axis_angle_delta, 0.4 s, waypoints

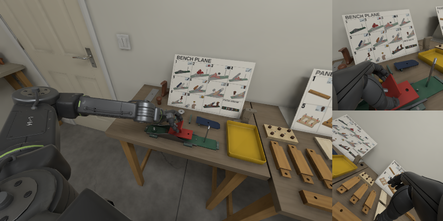R 431 -400 1042, 41 9 -91, 89 19 42, 81, tips 13 -10 103, 18 89 104, 3 90 105, -11 90 102, -24 88 86. L 497 170 932, 11 -54 -83, -98 -18 -1, 46, tips 12 -11 104, 20 -70 105, 5 -70 106, -9 -36 47, -18 -35 43. Base. Camera 127 39 1376, 65 35 -67, 47 -88 0

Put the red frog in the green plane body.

right position: -0.1 0.0 0.0; thumb: 0.0 0.0 0.0
left position: 0.0 0.0 -0.9; rotation: -0.52 0.85 0.05 0.4; gripper: 3.1; thumb: 0.4 -3.6 -1.2; index: -0.1 1.9 -0.3; middle: 0.0 2.0 -0.5; ring: 0.0 0.0 0.0; little: 0.0 0.0 0.0
